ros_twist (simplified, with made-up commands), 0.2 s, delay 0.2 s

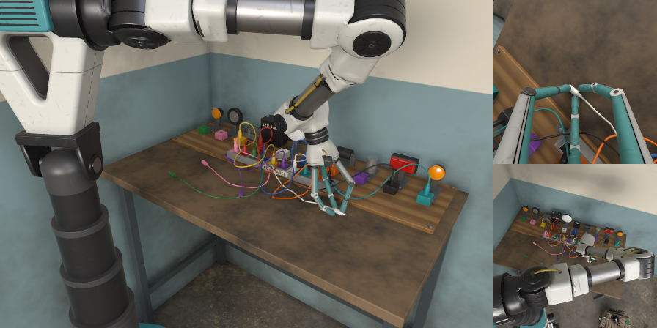R 248 -601 17, -11 -31 -94, 30 89 -33, 18, tips 0 -16 199, 13 8 199, -13 8 199. Base. Camera -655 -488 608, 88 13 -46, 14 -99 -1

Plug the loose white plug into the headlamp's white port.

twist: {linear: {x: 0.000, y: 0.000, z: 0.000}, angular: {x: 0.00, y: 0.00, z: 0.00}}
gripper: {position: 0.018}
thumb: {thumb_x: 0.000, thumb_y: 0.000, thumb_z: 0.000}
index: {index_x: 0.000, index_y: 0.000, index_z: 0.000}
middle: {middle_x: 0.000, middle_y: 0.000, middle_z: 0.000}
cmd_vel: {linear: {x: 0.000, y: 0.000}, angular: {z: 0.00}}
